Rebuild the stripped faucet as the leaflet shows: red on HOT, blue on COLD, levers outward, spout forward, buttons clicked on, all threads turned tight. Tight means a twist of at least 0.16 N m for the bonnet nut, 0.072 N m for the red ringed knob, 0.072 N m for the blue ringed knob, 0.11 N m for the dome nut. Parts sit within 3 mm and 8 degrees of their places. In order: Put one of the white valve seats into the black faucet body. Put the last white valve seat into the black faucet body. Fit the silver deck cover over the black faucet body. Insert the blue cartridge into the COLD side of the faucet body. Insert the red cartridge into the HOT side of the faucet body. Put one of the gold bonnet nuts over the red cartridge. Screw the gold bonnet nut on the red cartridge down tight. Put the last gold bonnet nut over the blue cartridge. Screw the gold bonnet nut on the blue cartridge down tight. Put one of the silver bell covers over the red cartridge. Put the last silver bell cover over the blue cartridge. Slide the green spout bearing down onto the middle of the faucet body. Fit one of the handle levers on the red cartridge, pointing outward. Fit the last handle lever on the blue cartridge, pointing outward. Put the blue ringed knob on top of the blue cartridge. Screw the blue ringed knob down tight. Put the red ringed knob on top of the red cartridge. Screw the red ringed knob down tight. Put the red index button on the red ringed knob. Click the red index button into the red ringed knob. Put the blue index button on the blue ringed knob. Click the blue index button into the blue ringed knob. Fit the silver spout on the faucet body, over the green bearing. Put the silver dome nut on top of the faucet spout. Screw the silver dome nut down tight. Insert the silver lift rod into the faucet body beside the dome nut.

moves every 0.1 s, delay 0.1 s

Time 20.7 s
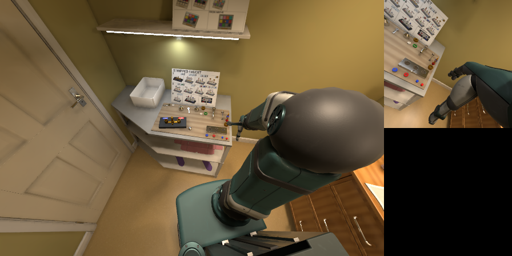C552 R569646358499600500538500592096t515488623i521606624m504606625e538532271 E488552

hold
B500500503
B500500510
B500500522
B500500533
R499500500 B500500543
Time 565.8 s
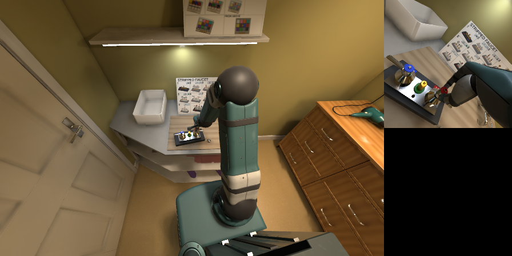C552 R509675386497600502484498599008t515529625i516560626m507545563e527547314 E488552

R500505500
hold
R500501500
hold
hold
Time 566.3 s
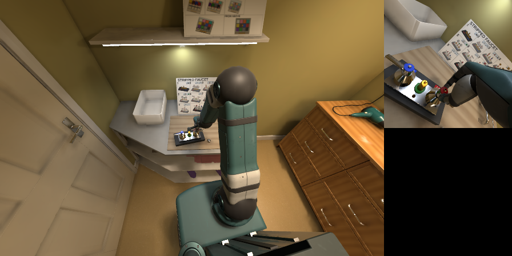C552 R509677386497600502485498599008t515529625i516560626m507545563e527547315 E488552

hold
hold
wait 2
R500502500
R501503500
R501503501
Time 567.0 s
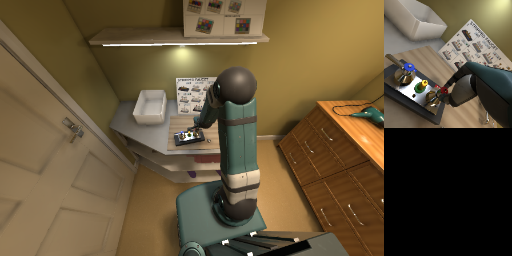C552 R509677386497600502485498599008t514529625i516560626m507545563e527548316 E488552

Rt503510498i502490497
R500500500
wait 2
R502502498499518514500t502514496i502487495
R505504497499536528500t502516496i502485495
R506505496504542536500
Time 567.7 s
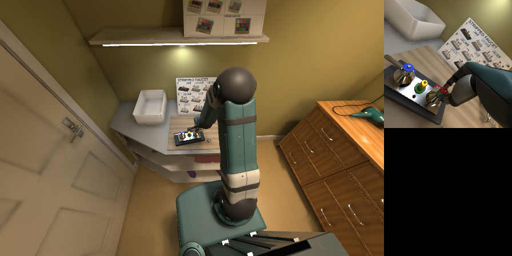C552 R509678385484599503502497600008t515530625i516560626m507545563e528548317 E488552

R506505495510540538500
R505507494517534540500
R504508494521528539500t503514496
R503505496516516526500
R502502498507506511500
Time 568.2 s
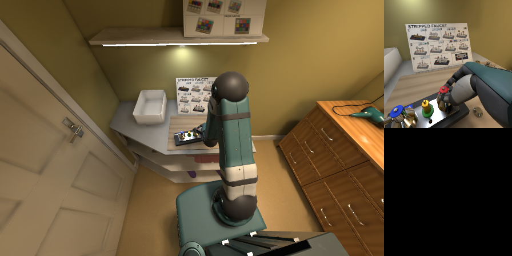C552 R510679384439564547560499580007t516531625i516560626m507545563e527561331 E488552

hold
hold
Rt501511497i501488496
Rt500504499i500496499
Rt500499500i500501500
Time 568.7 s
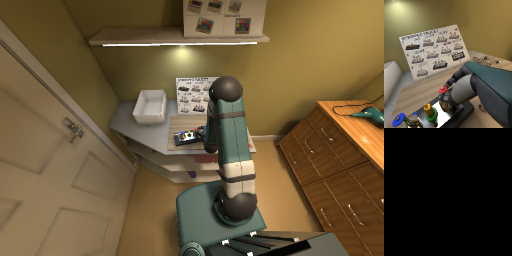C552 R510679384437560550562499578008t516530625i516560626m507545563e527562332 E488552

Rt500497500i500503500
Rt500495500i500505500
Rt500494499i500508499m500499505
Rt500499499i500505499m500499504
Rt500501500i500502500m500499508
R499500501498498497500t500502500m500500506
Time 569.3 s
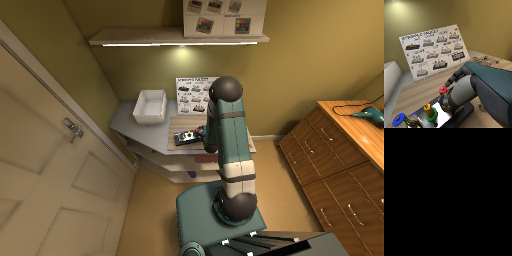C552 R510679384437560550562499578017t515524624i515568625m507544566e527562332 E488552

R497498504489489482500i500499500m500500506
R496495506480477466500m500500502
R496493505480467458500m500500502
R495494504485460458500
R494497503492456461500
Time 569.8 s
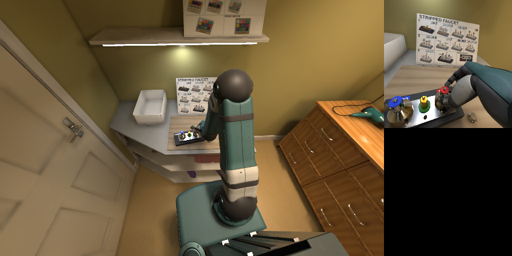C552 R510679385464592514529497596015t515526624i516567625m507543573e528549318 E488552

R494498501498453463500
R494499498505452465500
R494500497511452466500
R494502495518454468500
R496504493525456468500
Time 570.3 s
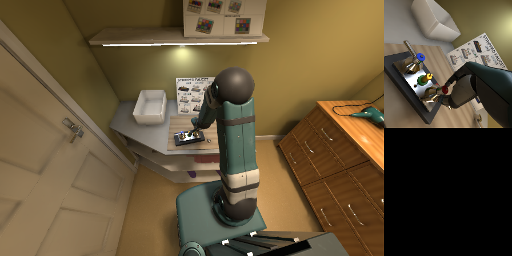C552 R509678385522596515446499584015t515526624i516567625m507543574e525548316 E488552

R498506492533462470500
R498506492537469473500
R498504494525482483500
R500501498510494493500
hold
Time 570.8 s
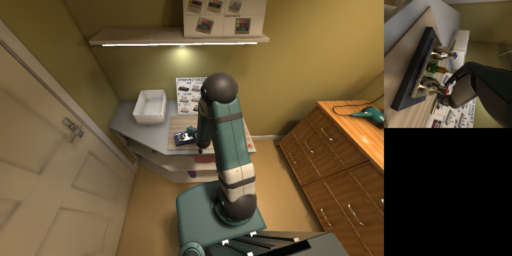C552 R508679384536560571411501545015t515526624i516567625m507543574e520556324 E488552

hold
R500501500499501501500t500505500i500495500
R500500500498501501500
R500499500497501501500i500495500
R500499501496502502500t500504500i500499500
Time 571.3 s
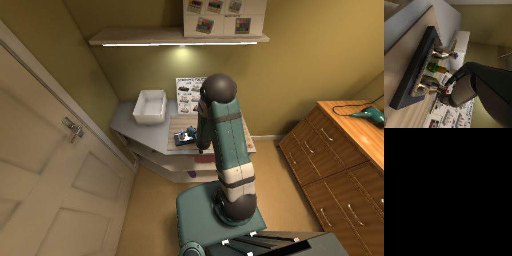C552 R508679384536561571411501545010t515529624i516564626m507543574e520556324 E488552

R500499501495503503500t500504500
R501499501492505505500t500502499i500495499
R501497504480515514500t500506498i501490497m500500499
R501496507470527523500t501510497i502485496m500500497
R503495507470536528500t501512497i502486496
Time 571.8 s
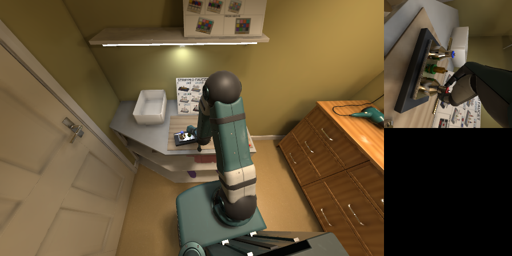C552 R509679384536575555417499555007t515531624i515563626m507543574e522552320 E488552

R503496506474541530500t501513496m500500497
R505498505481544531500m500500497
R506499503487545531500m500500497
R506500501494546532500m500500497
R507501499499545534500
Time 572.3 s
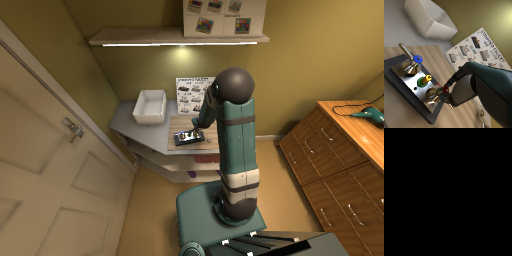C552 R509678385503600501476499597006t515532624i515561625m507544569e527548316 E488552

R507502497505544536500t502513496m500500497
R506503495511540538500
R505505494518535541500m500500497
R505506494522528540500
R504504496516516526500
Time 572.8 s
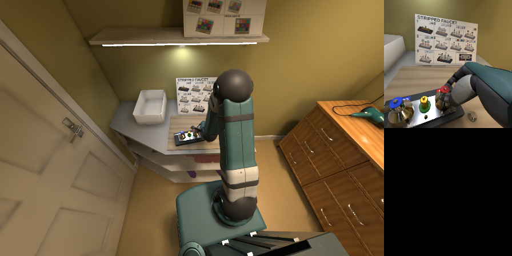C552 R510679385447579532550498586006t514532624i515561626m507544565e528554324 E488552

Rm500501499
hold
R500500500500500500500
Rt502510497i502491497
Rt501503499i501497499
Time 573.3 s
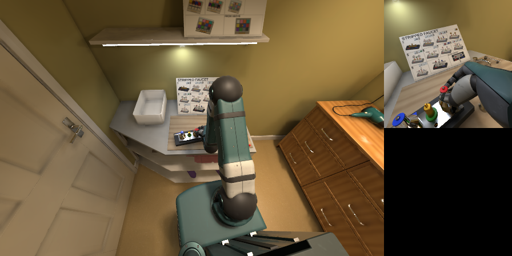C552 R510679384437560550562499578008t515531624i516562626m507545563e527562332 E488552

Rt500499500i500501500
Rt500497500i499503500
Rt500496500i499504500
hold
Rt500499500i500503500m500500502
Rm500500504
R499500501498498497500m499500506
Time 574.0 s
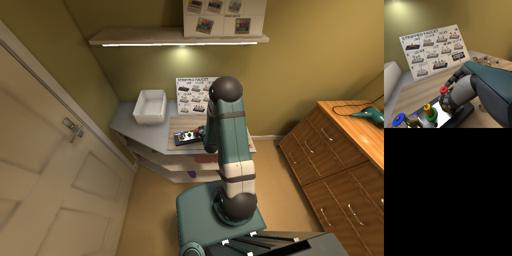C552 R510679384437560550562499578014t515527624i515567626m507545564e527562332 E488552

R497498503489489482500
R496495506480477466500m499499507
R496493505480467458500i500499500m500498504
R496494504485461459500m500499504
R495497503492456461500
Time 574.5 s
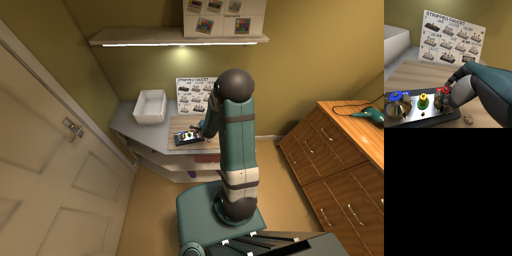C552 R510679385464592514529497596013t515527624i515568626m506543572e528551320 E488552

R494498501498453463500
R493499498505452465500m500501501
R493501497511452467500
R495502495518454468500
R496504493525457468500
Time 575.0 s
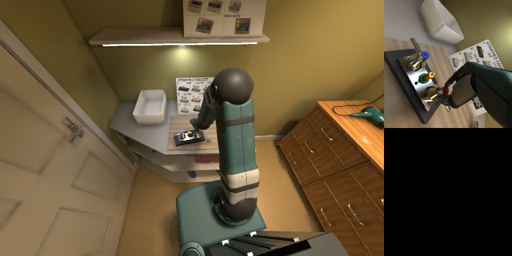C552 R509678385522596515446499584014t515527624i515567626m506543574e525548316 E488552

R497505492533461469500
R498506492537469473500
R499504495525482483500
R500501498510494493500
R501499499502499499500
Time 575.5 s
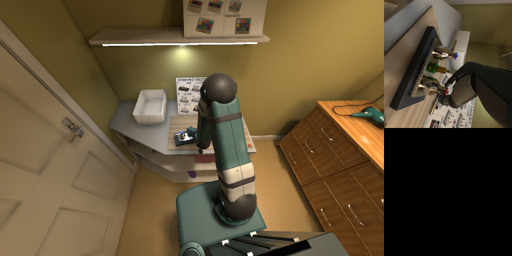C552 R508679384536560571411501545014t515527624i515567626m506544574e520556324 E488552

hold
R500501500
hold
hold
R500500500499501501500t500504500i500494500
R500500501498501501500
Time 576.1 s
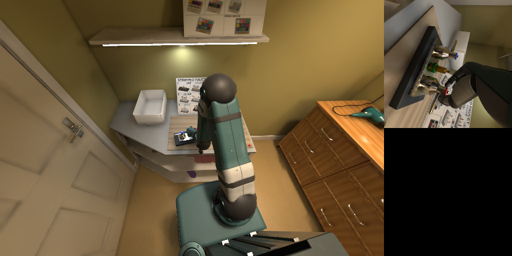C552 R508679384536560572411501545013t515527624i515567626m506544574e520556324 E488552

R500499501497501501500t500504500i500494499
R500499501497502502500t500499500i500495499
R500499501495503503500t501504499i501494498m500500499
R501498502491505505500t501509497i502490497m500500497
R502497504480515514500t501513496i502487496
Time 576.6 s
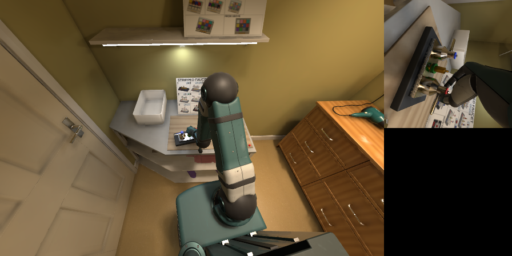C552 R508679384536566566412501548008t515529624i515561625m506544574e521553322 E488552

R502496506471527523500m500500497
R503495507470535528500m500500497
R503497506474540529500t501511497i502487496m500500497
R504498504481544531500m500500497
R506499503487546532500m500500497
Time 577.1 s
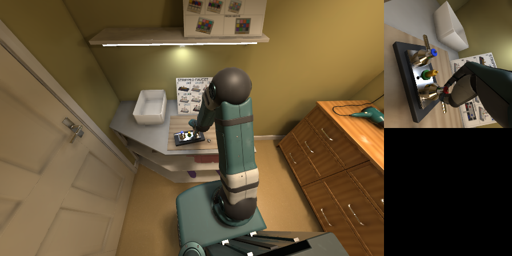C552 R509678385523596516445499584007t515531624i515561625m506544570e525548316 E488552

R507500501494546533500
R507501499499545534500m500500497
R507502497505543536500
R506504495511540538500m500500497
R505505494518535541500
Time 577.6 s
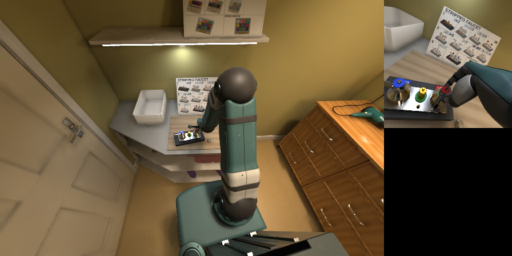C552 R510678385467594510525498597007t514531624i515561625m506544565e528549318 E488552

R505506494521528540500
R504504496515516526500
R502502498507506510500
R500500499502501502500
hold
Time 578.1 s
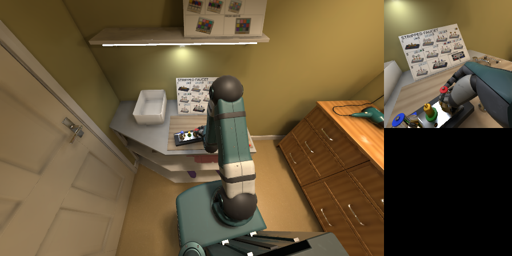C552 R510679384437560550562500578007t515530624i516560625m507544563e527562331 E488552

R500500500
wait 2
Rt501506498i501494498
Rt500501500i500500501
Rt500498500i500502500
Rt500496500i500504500
hold
Rt500498500i499503500m500500501
Rt500501500i499503499m500499505
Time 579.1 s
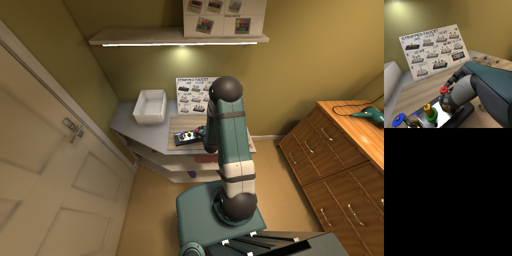C552 R510679384437560550562500578013t515526624i516565626m506544563e527562332 E488552

Rt501501501i500502500m500499504
R498499502494494490500i500501500m500498505
R497496505483483473500m500500506
R496493506479472461500
R495493504482463458500m500501504
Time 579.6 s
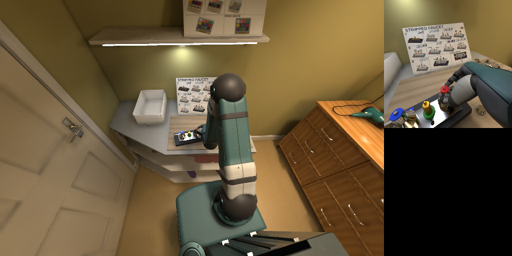C552 R510679385445575537554498584013t515527625i515567626m507542570e528556326 E488552

R495496504489458459500
R494498502495454461500t500499500
R493499499502452464500
R493500498508452466500
R494501496515453467500
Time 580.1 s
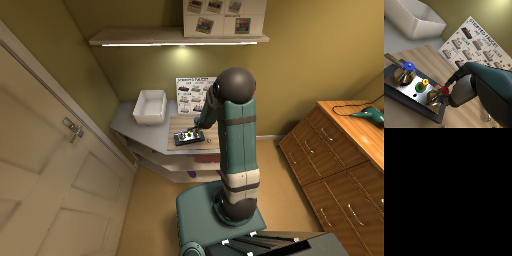C552 R509678385501600502479498598014t515527625i515567626m507543574e527548316 E488552

R496503493521455468500
R497504492529459469500
R498506492537464470500
R498505493532475477500
R499503496517488488500
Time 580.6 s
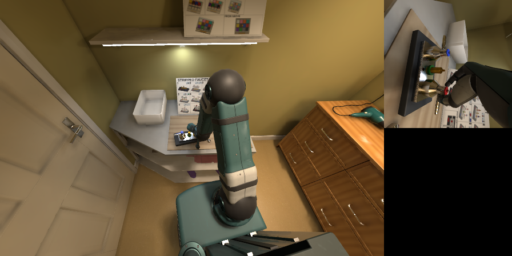C552 R509679385536573558416499554014t515526625i515567626m507543574e521552321 E488552

R500501499505497497500
R501500500
hold
hold
R500500500499501501500t500507500i500494500
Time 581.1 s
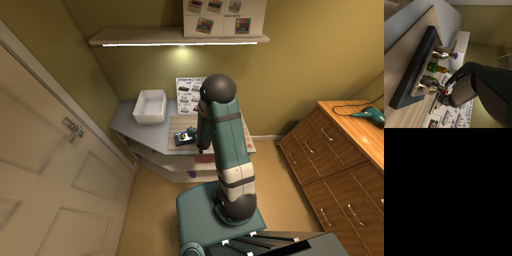C552 R508679384536559572411501545014t515526625i515567626m507543574e520557325 E488552

R500499500498501501500
R500499500497501501500i501494500
R500499501496502502500t500501499i501494500
R500499501495503503500t500506498i501494498
R500499502492505505500t500512497i501490497m500500498
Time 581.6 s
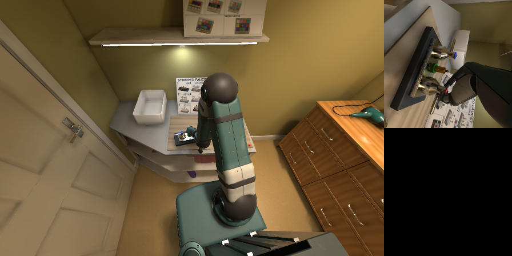C552 R508679384536565567412500547008t515530625i516561626m507543574e520554323 E488552

R502498504480515514500t501517495i502487495m500500497
R502496507470527523500m500500497
R503495507470535528500t502515496m500500497
R503496507475540529500t502514496m500500497
R504498505481544531500m500500497
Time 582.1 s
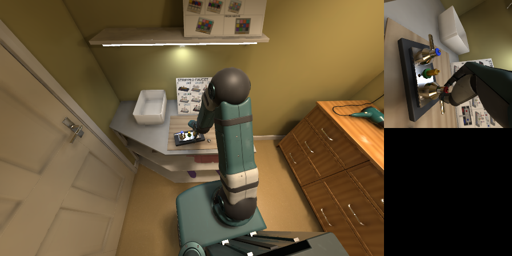C552 R509678385523596516445499584006t515531625i516561625m507543570e525548316 E488552

R505499503487546532500
R506500501493546533500m500500497
R507501499499545534500
R507502497505543536500t504514496m500500497
R506504496511540538500
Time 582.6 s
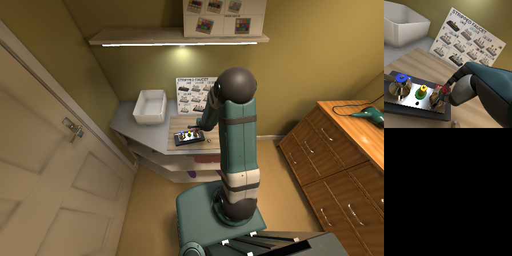C552 R509678385473596506518498598006t514531625i516561625m507543566e528549317 E488552

R505506495518535541500m500501498
R505506494522528540500
R504504496516516526500
hold
hold
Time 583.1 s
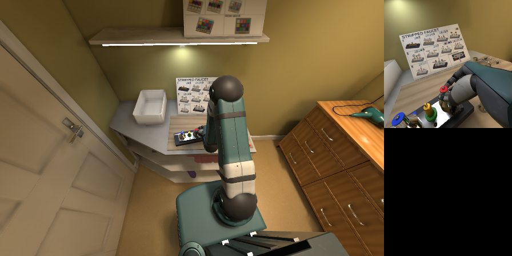C552 R510679384438560550562500578007t516531625i516561625m507544564e527561331 E488552

hold
R500500500500500500500t501511497i501491497m500501499
Rt500504499i500497499m500500499
Rt500499500i500501500m500499500
Rt500497500i500503500m500499501
Rt500495500i500505500
Ri500504500
Ri500502500m500500502
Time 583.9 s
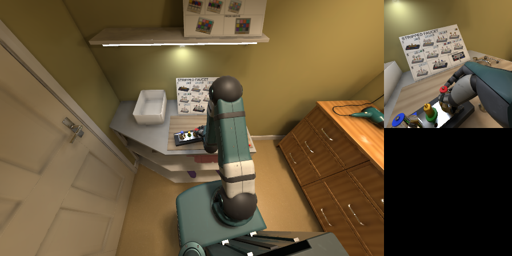C552 R510679384437560550562499578013t516527625i515566625m507544564e527562332 E488552

Rm500500506
R499499500498498497500t500501500m499499507
R497497503489489482500
R496495506480478466500m499500505
R496494505480467458500m500500502
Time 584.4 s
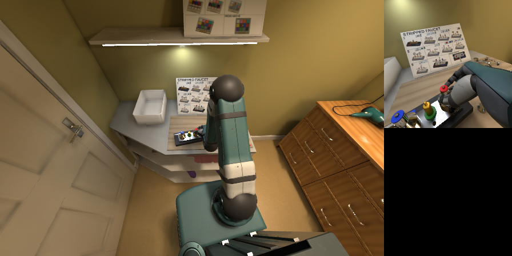C552 R510679385445574537553498584014t516526625i515567625m506543571e528554323 E488552

R496495504485460458500m500500502
R495497503492456460500m500501502
R493498501498453463500
R493499498505452465500
R494500497511452467500
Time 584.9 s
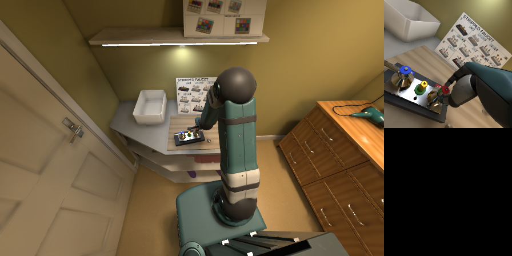C552 R509678385501600502478499598014t516527625i515567626m506544574e526548316 E488552

R495502495518454468500
R496504493525457469500
R497505492533462470500
R498506492537469472500
R499504495526482483500
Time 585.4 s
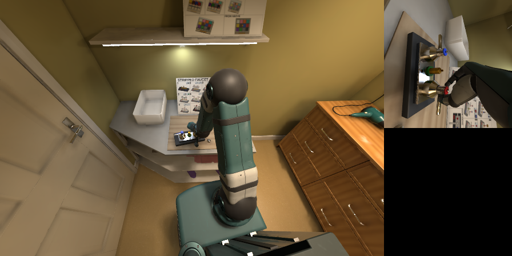C552 R509679385535579550419499559014t516527625i515567626m506544574e522551319 E488552

R500501498510494493500
hold
R500500499500500500500
R500501500
hold
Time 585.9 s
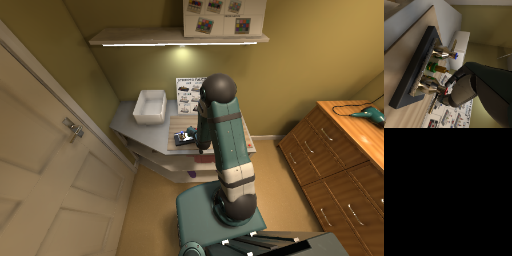C552 R508679384536559572411501545014t516527625i515567625m506544574e519557325 E488552

Rt499506500i500495500
R500500500499501501500
R500500500497501501500t500506500i500495500
R500499501497501501500t500502499i500498499
R500499501497502502500t501507498i501494498m500500499
